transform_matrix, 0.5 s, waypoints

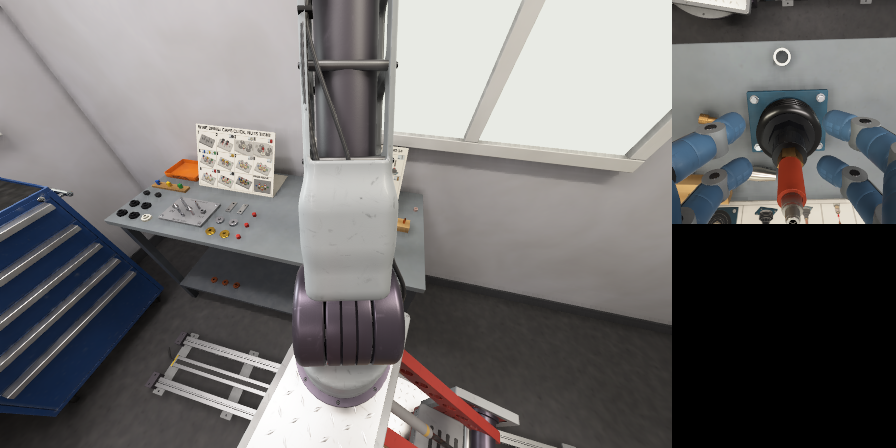R 368 -364 1001, 0 -1 -100, 99 17 0, 53, tips 19 -34 146, 18 35 147, -18 32 147, -18 -32 147. Base. Camera 160 117 1518, 28 -63 -72, -91 -41 0
matrix: -0.169 0.986 0.002 0.368 0.986 0.169 -0.011 -0.364 -0.011 0.000 -1.000 1.001; gripper: 0.053; thumb: 0.019 -0.034 0.146; index: 0.018 0.035 0.147; middle: -0.018 0.032 0.147; ring: -0.018 -0.032 0.147
base: 0.000 0.000 0.000

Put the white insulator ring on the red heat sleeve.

matrix: -0.169 0.986 0.001 0.360 0.986 0.169 -0.008 -0.331 -0.008 0.000 -1.000 0.851; gripper: 0.049; thumb: 0.019 -0.033 0.146; index: 0.018 0.033 0.147
